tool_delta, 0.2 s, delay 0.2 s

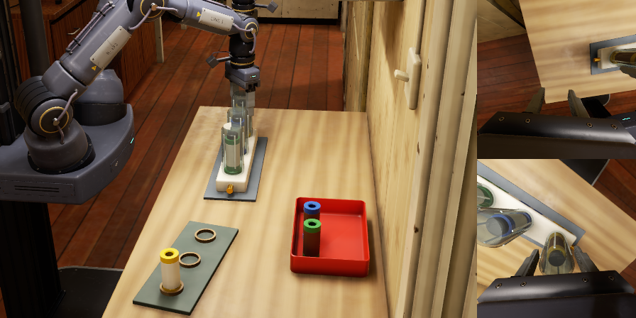R 2 708 1691, 0 100 0, -50 0 87, 69. L 8 627 1916, 0 100 0, -38 0 -92, 46. Base. Camera 839, -1 46 89, 100 1 0

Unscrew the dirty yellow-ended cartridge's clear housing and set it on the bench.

R500500500500500603500 B500500500
